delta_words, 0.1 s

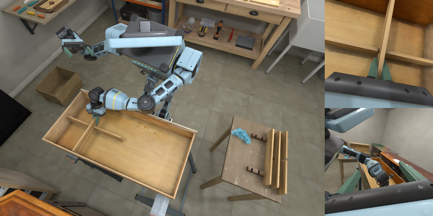R -439 656 732, 65 7 -76, -67 -43 -61, 110. L -416 991 475, -20 85 -48, -93 -1 37, 9. Base. Camera 1093, 2 86 51, 100 -2 0

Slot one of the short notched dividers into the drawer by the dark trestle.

R right 0 L down 7 tipaway 0 close 9 B500500500
